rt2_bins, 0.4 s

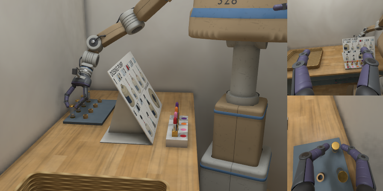R 258 -654 927, 69 5 -72, 7 -100 0, 28, tips 0 -22 146, 0 22 147. L 311 130 1329, 29 -95 -15, -96 -29 -3, 126, tips 0 75 146, 0 -74 147. Base. Camera 1201 169 1354, -85 -43 -30, -45 89 -1

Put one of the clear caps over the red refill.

0 128 128 125 128 128 128 200 128 128 128 128 128 128 128 128 128 128 128 128 0 128 128 128 128 128 128 128 128 128
